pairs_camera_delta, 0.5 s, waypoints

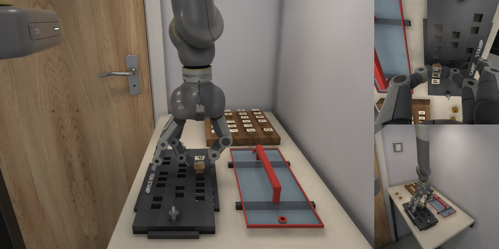R 28 76 624, 4 93 36, -100 2 5, 18, tips 0 -21 175, 30 94 176, 0 20 177, -30 98 175. Camera 354, -4 -93 -36

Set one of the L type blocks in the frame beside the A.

position x=+1 y=+7 z=+3 grip=-15 thumb thumb_x=+0 thumb_y=+13 thumb_z=-5 index index_x=+0 index_y=+0 index_z=+0 middle middle_x=+0 middle_y=-22 middle_z=-9 ring ring_x=+0 ring_y=+0 ring_z=+0
